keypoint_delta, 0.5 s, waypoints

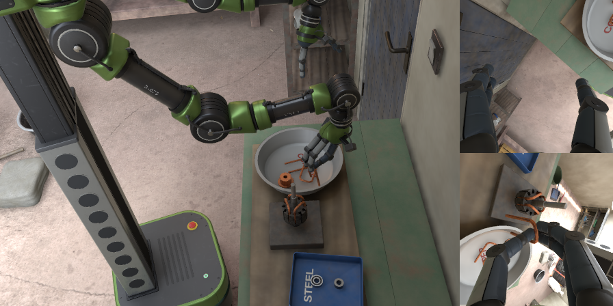R 91 1014 881, -59 74 -32, -65 -67 -36, 1, tips 0 -10 145, 12 8 146, -12 8 146. L 167 978 1306, 27 96 1, -84 24 -49, 126, tips 0 75 145, 12 -74 147, -12 -74 147. Base. Camera 1232, -10 72 68, 99 14 0

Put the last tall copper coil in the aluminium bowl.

R476544606569528493579540485t500509497i500492497m500494498 L500500500 B500500500
